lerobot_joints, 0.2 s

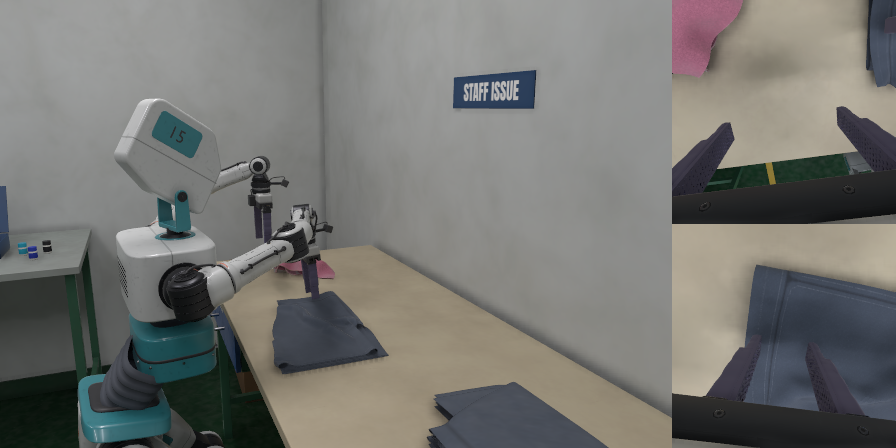R joints 102 -17 -93 47 98 -91 -109, 509 123 849, 10 -2 -100, -12 -99 1, 56. L joints 128 60 -102 90 109 -110 -155, 438 367 982, 0 0 -100, -13 -99 0, 128. Torso joints 204. Base. Camera -197 -1429 1441, 45 87 -21, 89 -46 -2
{"right_j1.pos": 101.9, "right_j2.pos": -16.8, "right_j3.pos": -93.5, "right_j4.pos": 47.1, "right_j5.pos": 97.6, "right_j6.pos": -91.1, "right_j7.pos": -109.4, "right_grip.pos": 43, "left_j1.pos": 127.6, "left_j2.pos": 59.6, "left_j3.pos": -102.4, "left_j4.pos": 90.0, "left_j5.pos": 109.4, "left_j6.pos": -110.0, "left_j7.pos": -155.4, "left_grip.pos": 100, "t1.pos": 204.2, "forward.pos": 0.0, "left.pos": 0.0, "turn_left.pos": 0.0}

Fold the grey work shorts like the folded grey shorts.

{"right_j1.pos": 100.6, "right_j2.pos": -17.3, "right_j3.pos": -93.8, "right_j4.pos": 47.8, "right_j5.pos": 96.5, "right_j6.pos": -89.7, "right_j7.pos": -108.2, "right_grip.pos": 43, "left_j1.pos": 127.6, "left_j2.pos": 59.6, "left_j3.pos": -102.4, "left_j4.pos": 90.0, "left_j5.pos": 109.4, "left_j6.pos": -110.0, "left_j7.pos": -155.4, "left_grip.pos": 100, "t1.pos": 204.2, "forward.pos": 0.0, "left.pos": 0.0, "turn_left.pos": 0.0}
